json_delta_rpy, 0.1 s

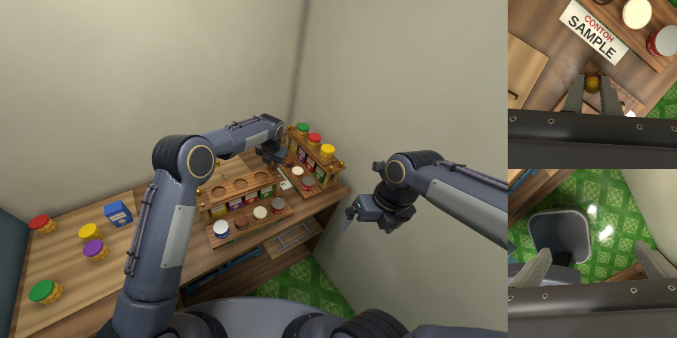R 310 -289 232, 0 0 -100, 0 -100 0, 110. L 622 -69 148, 22 -13 -97, -50 -87 0, 20. Base. Head 1 46. Camera 53 0 726, 69 1 -73, 1 -100 0

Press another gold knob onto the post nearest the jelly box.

{"left": {"position": {"x": 0.4, "y": 0.0, "z": 0.1}, "rotation": {"roll": -0.1, "pitch": -0.1, "yaw": 0.0}, "grip": 0.28}}
